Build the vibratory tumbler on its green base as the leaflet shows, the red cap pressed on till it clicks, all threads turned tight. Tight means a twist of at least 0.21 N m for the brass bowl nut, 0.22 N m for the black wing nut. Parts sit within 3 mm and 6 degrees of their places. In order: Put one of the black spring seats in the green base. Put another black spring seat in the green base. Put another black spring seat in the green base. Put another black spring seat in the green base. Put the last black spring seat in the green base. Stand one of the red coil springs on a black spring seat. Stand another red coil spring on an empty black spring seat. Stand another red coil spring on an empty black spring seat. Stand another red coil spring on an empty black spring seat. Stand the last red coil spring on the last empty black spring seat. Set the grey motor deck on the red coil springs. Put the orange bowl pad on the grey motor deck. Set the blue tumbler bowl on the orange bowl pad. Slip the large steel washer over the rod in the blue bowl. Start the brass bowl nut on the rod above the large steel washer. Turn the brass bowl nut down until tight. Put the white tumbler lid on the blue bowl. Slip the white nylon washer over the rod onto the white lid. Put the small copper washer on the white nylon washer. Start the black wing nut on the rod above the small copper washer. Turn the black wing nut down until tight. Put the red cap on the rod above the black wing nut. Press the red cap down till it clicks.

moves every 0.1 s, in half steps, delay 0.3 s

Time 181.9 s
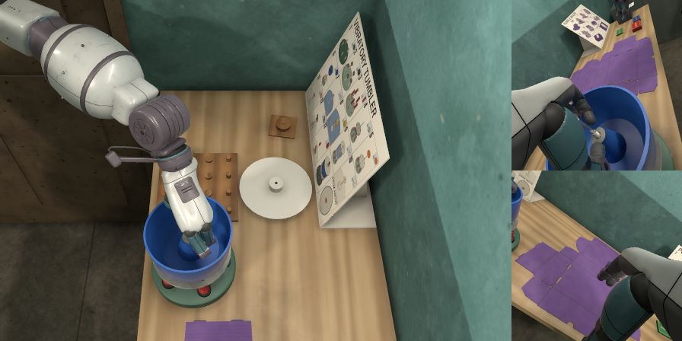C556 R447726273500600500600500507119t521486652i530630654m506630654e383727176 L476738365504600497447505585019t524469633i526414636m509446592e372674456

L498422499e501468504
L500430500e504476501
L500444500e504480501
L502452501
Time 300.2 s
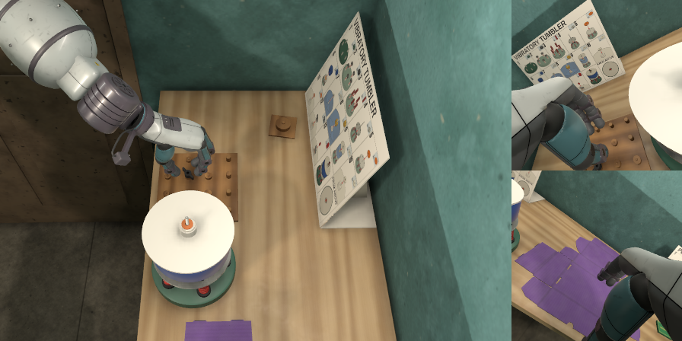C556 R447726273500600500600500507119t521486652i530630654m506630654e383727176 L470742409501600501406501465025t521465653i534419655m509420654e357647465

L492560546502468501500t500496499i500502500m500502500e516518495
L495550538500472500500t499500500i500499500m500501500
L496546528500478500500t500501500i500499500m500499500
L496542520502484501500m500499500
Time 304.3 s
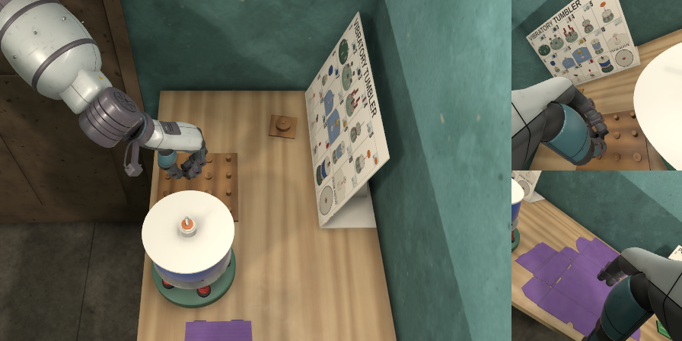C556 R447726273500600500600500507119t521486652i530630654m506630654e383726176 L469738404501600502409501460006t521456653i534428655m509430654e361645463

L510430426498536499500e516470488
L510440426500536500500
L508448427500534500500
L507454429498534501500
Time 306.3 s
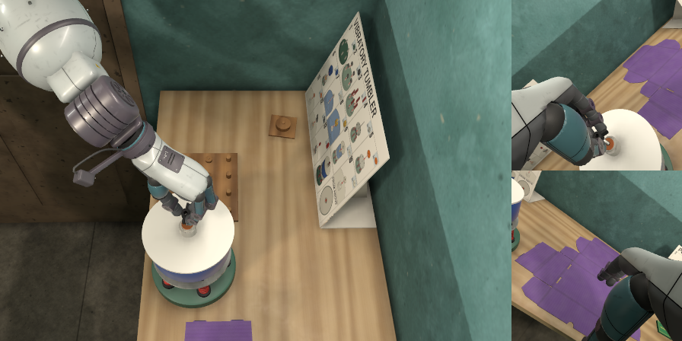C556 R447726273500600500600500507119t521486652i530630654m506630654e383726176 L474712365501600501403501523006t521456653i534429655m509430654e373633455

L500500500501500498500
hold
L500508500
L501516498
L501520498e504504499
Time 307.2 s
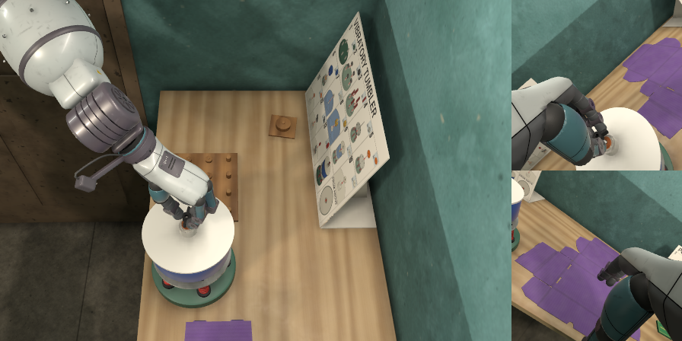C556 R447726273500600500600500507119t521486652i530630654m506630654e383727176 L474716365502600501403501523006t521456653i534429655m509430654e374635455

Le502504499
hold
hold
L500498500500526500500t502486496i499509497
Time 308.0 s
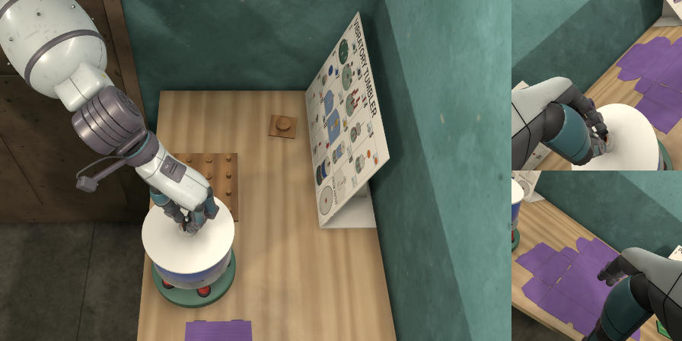C556 R447726273500600500600500507119t521486652i530630654m506630654e383727176 L474719365502600502408501540006t521456653i534429655m509430654e372635456

L502498501498556501500e506534502
L502498499498558499500e513560500
L500498500500562500500
L500498500500562500500
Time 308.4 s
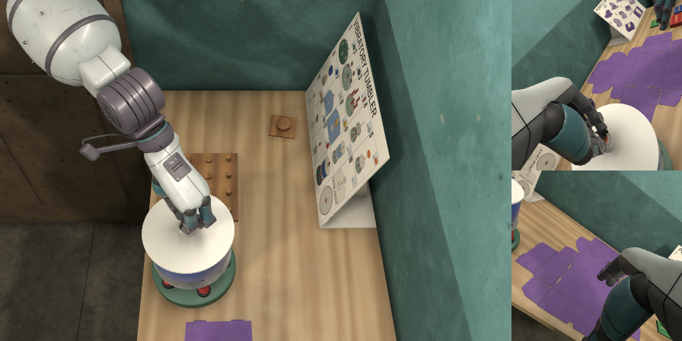C556 R447726273500600500600500507119t521486652i530630654m506630654e383727176 L474719365502600501432501573006t521456653i534429655m508431654e372639456

L501498498499562502500
L501498498499560502500
L501498498502540501500
Lm500504498
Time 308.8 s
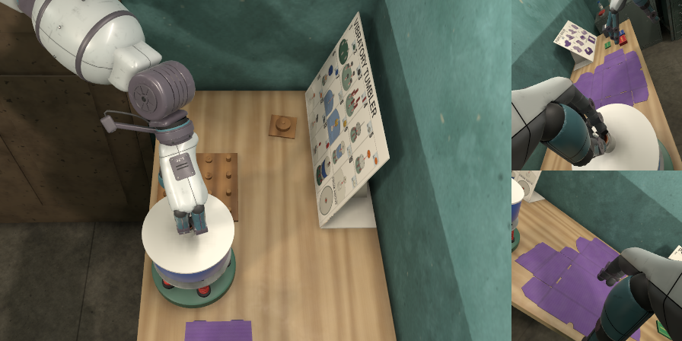C556 R447726273500600500600500507119t521486652i530630654m506630654e384727176 L475719365503600499471501596006t521456653i534429655m508431654e378648454

L498498499502502501500
hold
Lt501486496i499509497m500503498
Lt500495498i499503499m500501499
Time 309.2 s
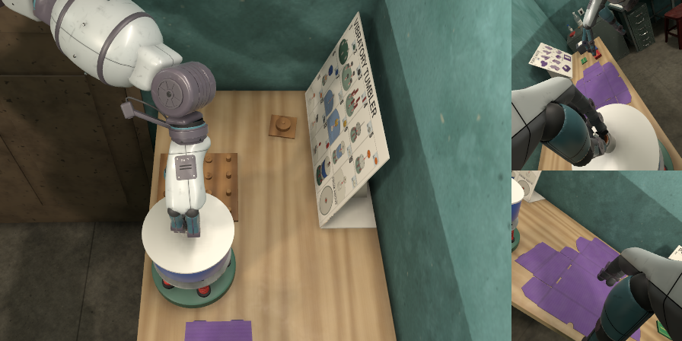C556 R447726273500600500600500507119t521486652i530630654m506630654e383727176 L475719365502600499488501599006t521456653i534429655m509431654e381650452

Lt500501500i500499500m499500500
Lm500499500
L500498500i500499500
Lt501500500i500499500m500499500
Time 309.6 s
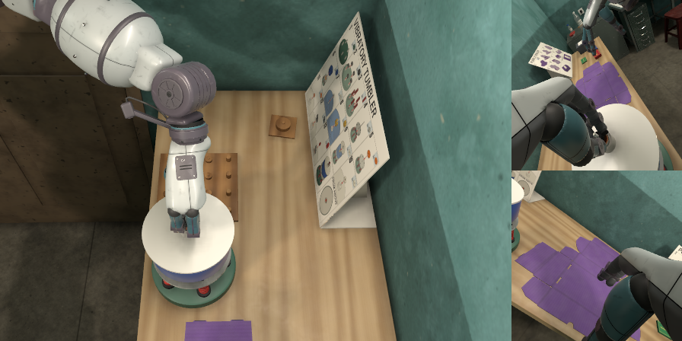C556 R447726273500600500600500507119t521486652i530630654m506630654e383727176 L475719365502600499488501599009t521458653i534427655m508430654e381650452

Lt500502500i500497500m500497500
Lt500507500i500492500m500491500
Lt500511500i500490500m500488500
Lt500512500i500489500m500487501
Lt500511500i500490500m500488501
Lt500508500i500492499m501491500
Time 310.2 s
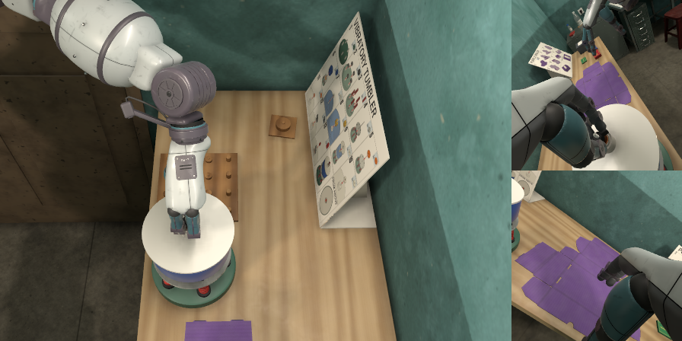C556 R447726273500600500600500507119t521486652i530630654m506630654e383727176 L475719365502600499488501599019t521462653i534422655m508424654e381650452

Lt500504500i500495500
hold
L501500498
L500504492510500501500
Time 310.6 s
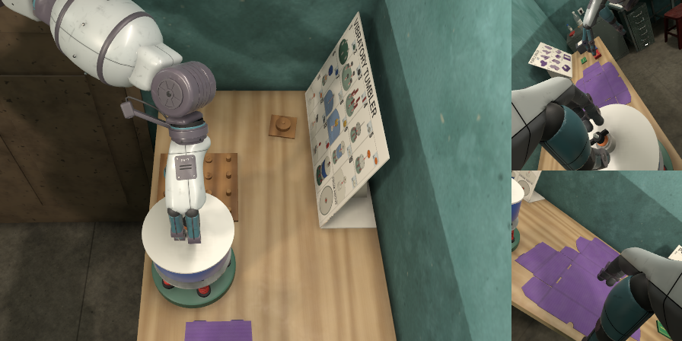C556 R447726273500600500600500507119t521486652i530630654m506630654e383727176 L475719365502600500488501599044t521475653i534410654m509410654e381650452

L501508482522500503500
L503508478529500502500e538466470
L505508478529500502500e542464465
L510504486518498501500e528476475
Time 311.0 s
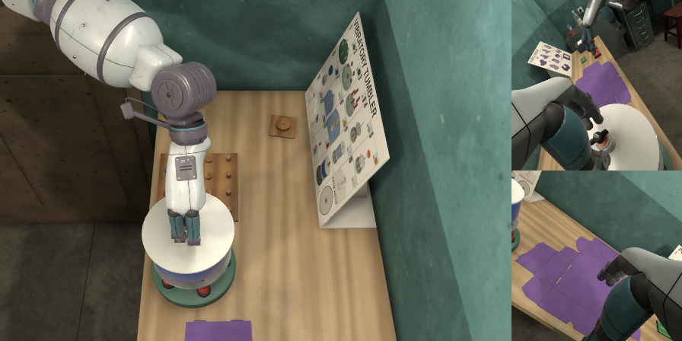C556 R447726273500600500600500507119t521486652i530630654m506630654e383727176 L475720364501600504488496599046t521475653i534409655m509409654e384648450

L519502493506496502500e517490484
L525502493500494500500
L527500485500492500500
L521500473500492500500
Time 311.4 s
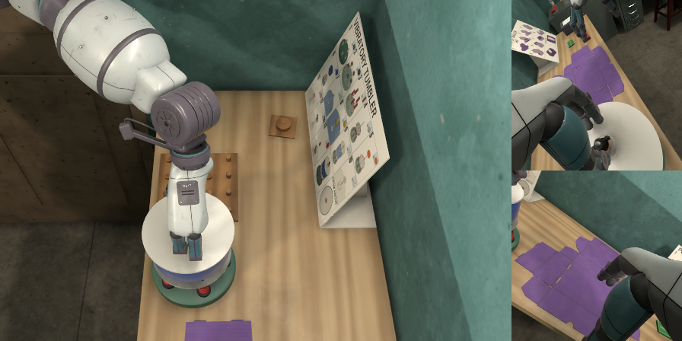C556 R447726272500600500600500507119t521486652i530630654m506630654e384727176 L476721361500598520487480597046t521475653i534409655m509409654e391643444

L514500467500492500500
L500500465501492498500
L489498467501494498500t499496500
L478498477500494500500
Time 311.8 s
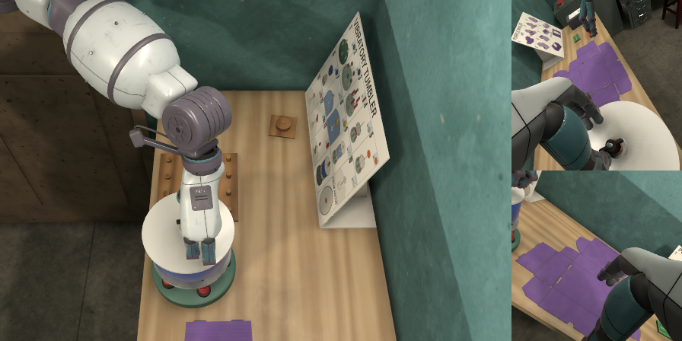C556 R447726273500600500600500507119t521486652i530630654m506630654e384727176 L481721358498598520482480596049t522478653i534409655m509409654e395643440

L471500487498492499500t502495500e489488509
L467500498498490499500t503495500
L466500508500492500500t505497500
L473500521500492500500t505499500
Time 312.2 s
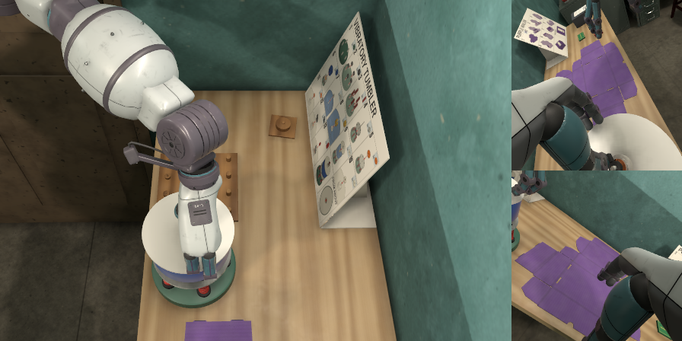C556 R447726273500600500600500507119t521486652i530630654m506630654e383727176 L479721352497598520477480595047t518476653i534409655m509409654e395642440

L482502532500492500500t504502500
L493502536499492502500t503504501
L505502537499490502500
L519502533500490500500t500506501
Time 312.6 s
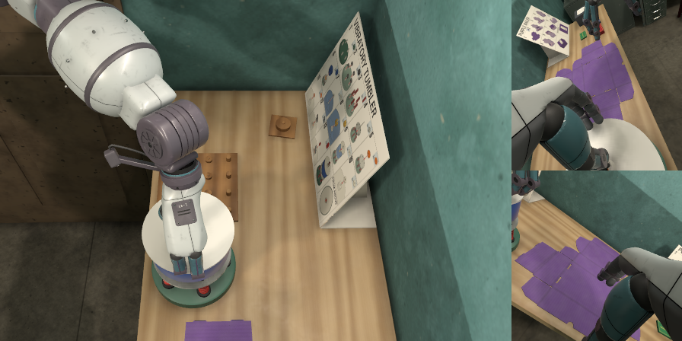C556 R447726272500600500600500507119t521486652i530630654m506630654e383727176 L473721354496598520471480594041t522470653i534409655m509409654e390641445

L528502525500492500500t498506500
L534500512500494500500t497505500e511496491
L537500503500492500500t496504500e517492484
L536500490501492498500t495502500
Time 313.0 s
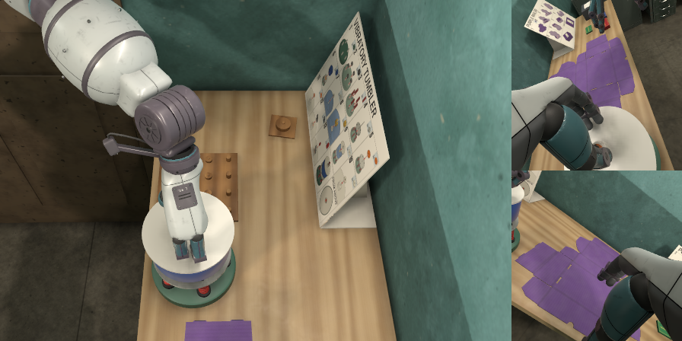C556 R447726273500600500600500507119t521486652i530630654m506630654e383727176 L475721361495598519465480592044t526473653i534409655m509409654e388642447

L530500478501492498500
L519502472500494500500t495498499
L508500467500494500500
L495500467500492500500t498495499
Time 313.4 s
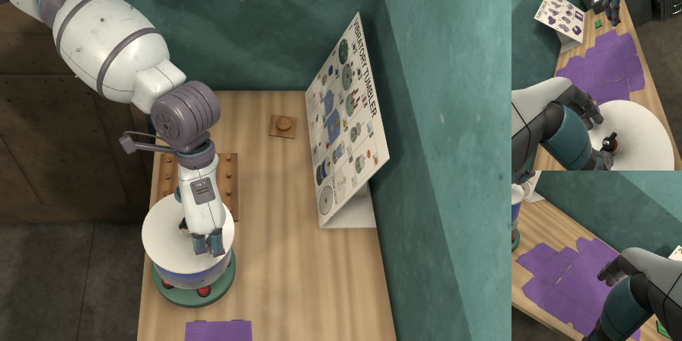C556 R447725273500600500600500507119t521486652i530630654m506630654e383726176 L482721361494598519460480589050t523479654i534409655m509409654e392641443

L484498470501492498500t500494500
L475498480501492498500t502493500e495484503
L467500490500492500500t504494500
L465500504500492500500t506496500
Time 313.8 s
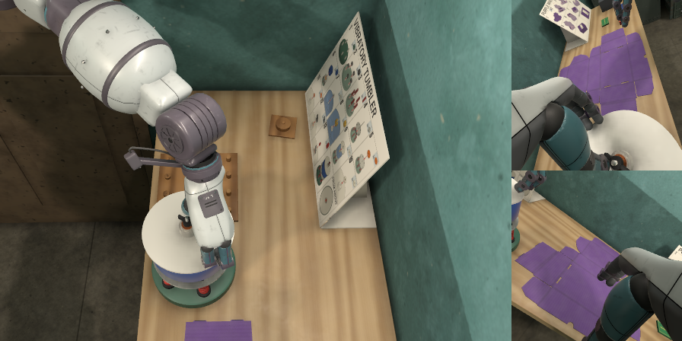C556 R447726273500600500600500507119t521486652i530630654m506630654e383726176 L483721354492598518455480587050t517480653i534409655m509409654e394640441

L468500515500492500500t507499500
L475502528500490500500t506502501
L485504535499490502500t504504501
L499502537499492502500t502506501
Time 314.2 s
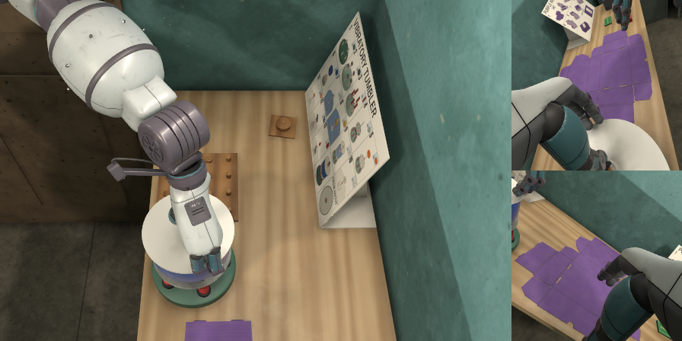C556 R447726272500600500600500507119t521486652i530630654m506630654e383727176 L477721353492598518450480584041t519470652i534409655m509409654e391638444

L512500535500492500500t500507501
L522500530500492500500t498506501e494500505
L529502521500492500500t497506501e506498495
L535502509500492500500t496504500e514494488
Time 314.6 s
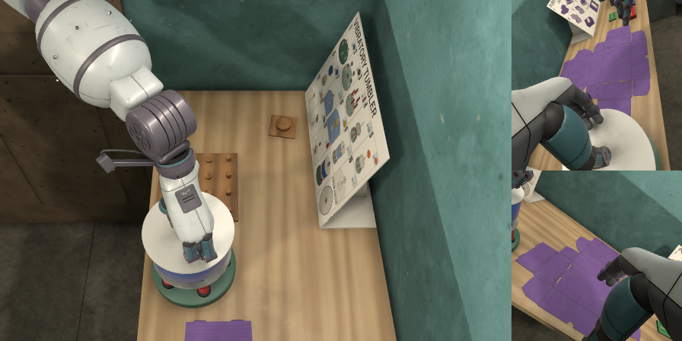C556 R447726273500600500600500507119t521486652i530630654m506630654e383727176 L475721359490598518445480581043t525472653i534409655m509409654e386639447

L539500497500492500500t495502500
L534500485500494500500t495500499
L524502476501494498500t495498499
L513500471501492498500t496496499
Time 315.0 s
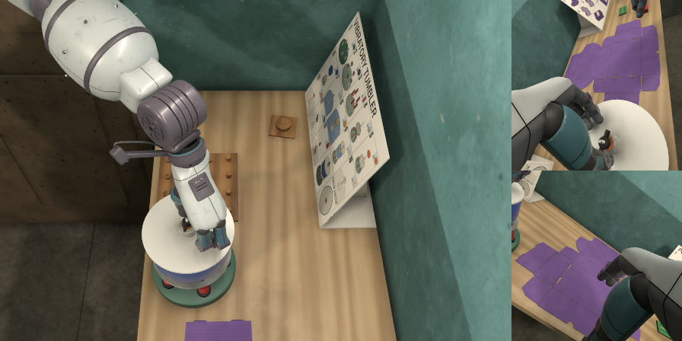C556 R447725273500600500600500507119t521486652i530630654m506630654e383726176 L481721363489598517440480577050t525479654i534409655m509409654e389638445

L504500468501492498500t498494499
L499500477t500493500
Lt502493500
Lt503494500
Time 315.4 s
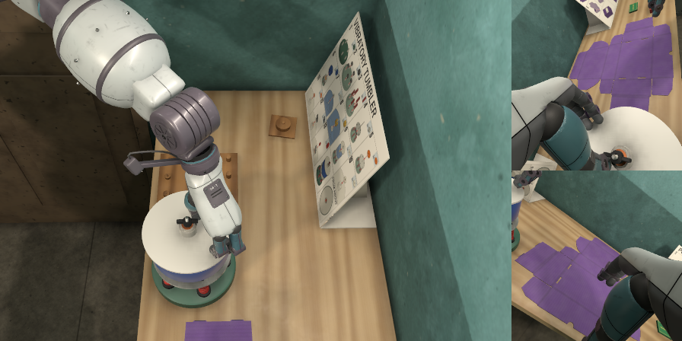C556 R447726273500600500600500507119t521486652i530630654m506630654e383726176 L485721358488598516436480574052t518481653i534409655m509409654e393638442

L498500499t504495500
L497500497
L490500491500496500500t504497500
L482500484500494500500t504498500
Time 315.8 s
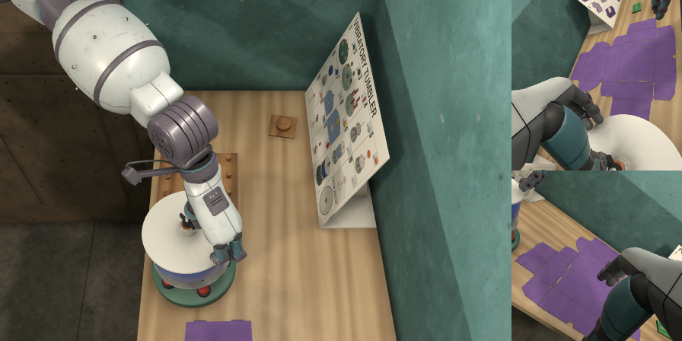C556 R447726273500600500600500507119t521486652i530630654m506630654e383726176 L485721356489598516435480573046t518475653i534409655m509409654e393638441

L472500487500492500500t505498500e493486504
L466500494500490500500
L466500508500490500500t504501500
L470502522500492500500t503503500
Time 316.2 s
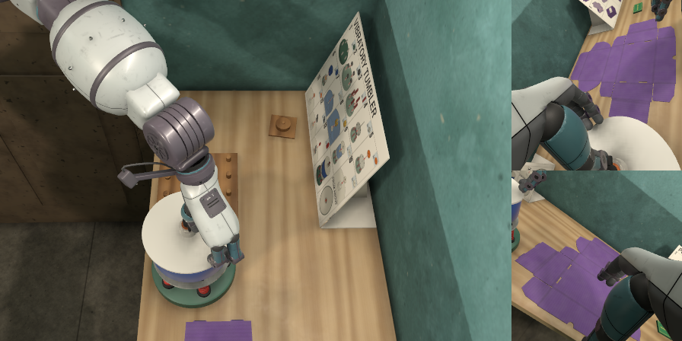C556 R447726273500600500600500507119t521486652i530630654m506630654e383726176 L483721354488598516433481572043t520472653i534409655m509409654e393636442

L482500532500492500500t502505500
L493500536499492502500t500506500
L506500535499492502500t498506501
L517502534500492500500t497505501
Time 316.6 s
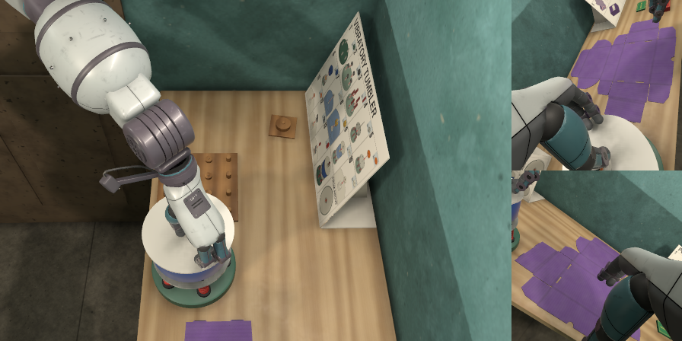C556 R447726273500600500600500507119t521486652i530630654m506630654e383726176 L476721356487598515428481567041t525470653i534409655m509409654e387636446

L525502527500492500500t496505501e500498500
L533500516500492500500t496503500e511494491
L537500503500492500500t495501500
L536498492500494500500
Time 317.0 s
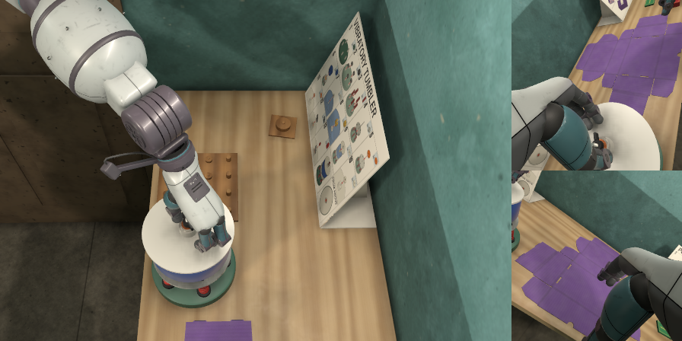C556 R447726273500600500600500507119t521486652i530630654m506630654e383727176 L478722363486598514424480563047t525476653i534409655m509409654e385636448

L529500482501494498500t496498499
L521500473501492498500t497496499
L507500469500492500500t498495499
L495500467500492500500t500494500
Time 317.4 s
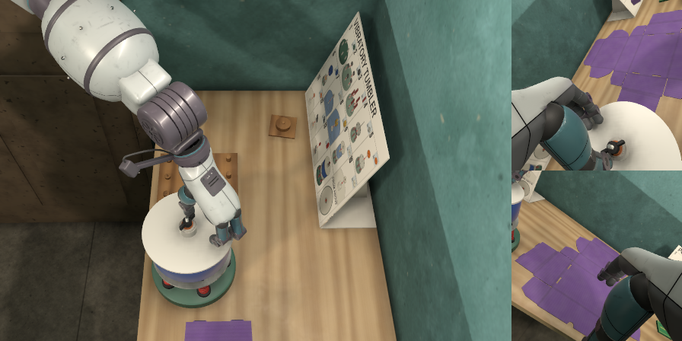C556 R447726273500600500600500507119t521486652i530630654m506630654e384727176 L485722364485598513421480558051t521480654i534409655m509409654e390636444

L484500470501492498500t502493500e504486493
L473500477500492500500t505494500
L466500488500492500500t508497500
L464502502500492500500t508500500
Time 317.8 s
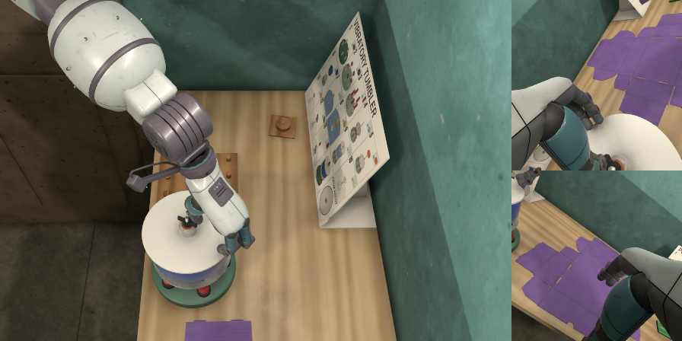C556 R447726273500600500600500507119t521486652i530630654m506630654e384727176 L486722358484598512418480553048t515477653i534409655m509409654e393635441

L466502515500492500500t506503501
L473502527500492500500t504504501
L483502535500492500500t502506501
L495502538500492500500t499506501e478498516
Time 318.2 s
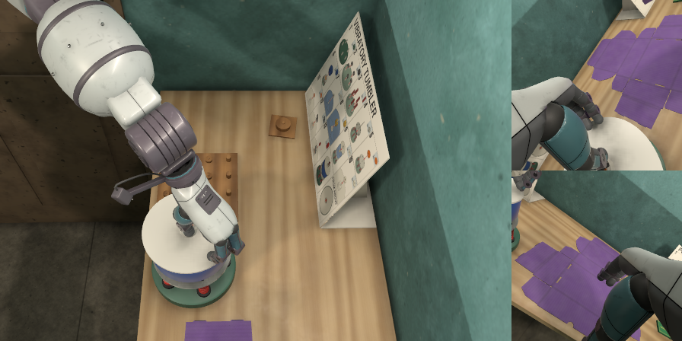C556 R447726272500600500600500507119t521486652i530630654m506630654e383726176 L480721356484598511415481549041t522470652i534409655m509409654e389634444

L508502534499492502500t497506501
L520500531499492502500t496505501
L525500522500492500500t495504500
L523500513
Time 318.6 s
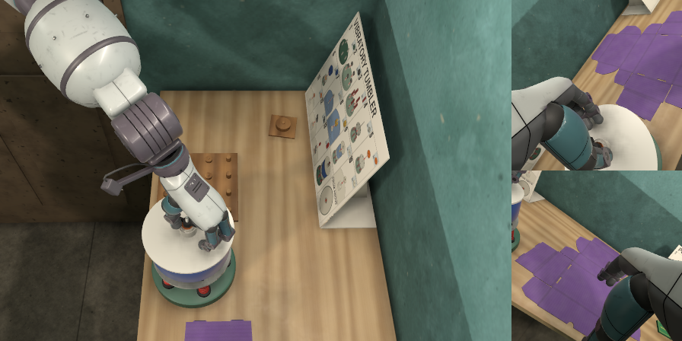C556 R447726273500600500600500507119t521486652i530630654m506630654e383726176 L477722363484598510412481544044t526474653i534409655m509409654e385634448

L515500505500498500500t495500499
Lt496498499
Lt496496499
Lt497495499
